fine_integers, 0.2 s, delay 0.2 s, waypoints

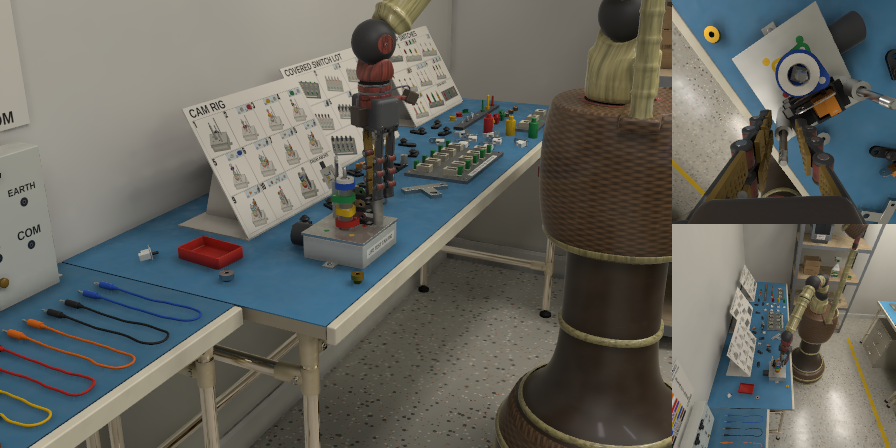R 418 555 134, -1 -2 -100, 83 -55 0, 27. Base. Camera -128 1924 615, 39 -85 -35, -91 -41 -2
41812,55508,13378,27574,14831,-286,2750,0,0,0

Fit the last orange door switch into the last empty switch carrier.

41842,55348,19213,27585,15001,-125,3649,-16,25,-1
